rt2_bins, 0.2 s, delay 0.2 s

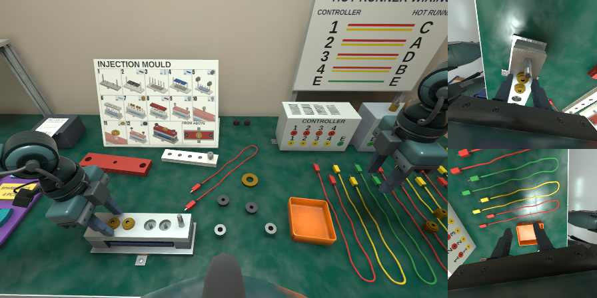R 399 -329 180, -1 -1 -100, -100 2 1, 44. L 347 249 95, 0 -24 -97, 100 -2 0, 38. Base. Head 0 43. Camera 113 1 528, 73 0 -68, 0 -100 0

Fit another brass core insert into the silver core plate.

0 124 92 112 128 128 130 153 146 152 151 138 128 130 167 128 128 128 128 128
